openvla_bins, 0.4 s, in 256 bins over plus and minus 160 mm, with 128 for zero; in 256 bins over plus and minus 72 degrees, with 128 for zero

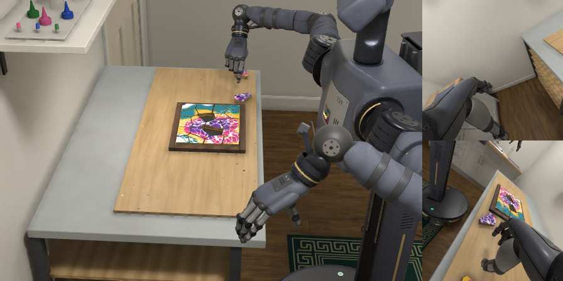R 106 -240 2160, -2 85 53, -18 52 -84, 37, tips 15 11 124, 15 83 125, 6 44 74, -10 40 66, -21 39 59. L 117 173 1187, -1 84 54, 98 -10 17, 96, tips 15 12 123, 21 -106 124, 4 -106 125, -13 -107 122, -28 -104 102. Base. Camera 1867, 1 -84 -54

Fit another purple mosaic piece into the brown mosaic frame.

136 104 184 128 127 128 100 128 128 128 128 128 128 128 128 128 128 128 128 128 128 128 128 128 128 128 128 128 255 128 128 128 128 128 128 128 128 128 128 128 128 128 128 128 128 128 128
